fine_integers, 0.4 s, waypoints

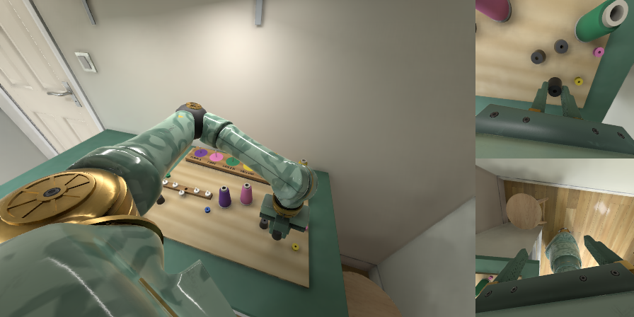R 388 -326 220, -1 0 -100, -65 -76 1, 110. L 385 164 81, 0 0 -100, 43 -90 0, 25. Base. Head 48 39. Camera 139 63 545, 52 58 -63, 74 -67 0
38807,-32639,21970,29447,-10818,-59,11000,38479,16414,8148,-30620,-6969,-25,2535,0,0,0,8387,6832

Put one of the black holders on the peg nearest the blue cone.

38806,-32623,21973,29444,-10818,-60,11000,47301,24742,12765,-30587,-6974,5,22,6,0,-3,8367,6836
